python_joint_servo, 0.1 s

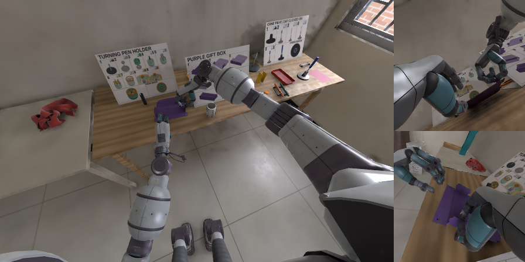R joints 72 26 -56 72 95 -74 -47, 732 -23 61, -26 13 -96, 15 98 9, 0, tips 24 48 132, 28 66 134, 8 54 86. L joints 5 7 -18 117 -90 -19 88, 620 90 88, 88 -1 -47, -47 0 -88, 33, tips 22 -29 153, 30 -82 155, 6 -83 155. Torso joints 496. Base. Camera 173 -11 669, 53 -8 -85, -16 -99 0
right.servo_j([1.265, 0.456, -0.974, 1.256, 1.655, -1.289, -0.829])
right.gripper.move(0.000)
right.move_thumb(0.024, 0.048, 0.132)
right.move_index(0.028, 0.066, 0.134)
right.move_middle(0.008, 0.054, 0.086)
left.servo_j([0.082, 0.123, -0.314, 2.034, -1.565, -0.331, 1.543])
left.gripper.move(0.033)
left.move_thumb(0.022, -0.029, 0.153)
left.move_index(0.030, -0.082, 0.155)
left.move_middle(0.006, -0.083, 0.155)
torso.move(0.496)
base.move(0.000, 0.000, 0.000)

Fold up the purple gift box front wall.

right.servo_j([1.296, 0.428, -0.974, 1.192, 1.688, -1.354, -0.807])
right.move_thumb(0.025, 0.054, 0.129)
right.move_index(0.029, 0.059, 0.131)
right.move_middle(0.008, 0.054, 0.083)
left.servo_j([0.082, 0.123, -0.315, 2.034, -1.568, -0.333, 1.546])
left.gripper.move(0.030)
left.move_thumb(0.022, -0.032, 0.153)
left.move_index(0.030, -0.081, 0.155)
left.move_middle(0.006, -0.082, 0.155)
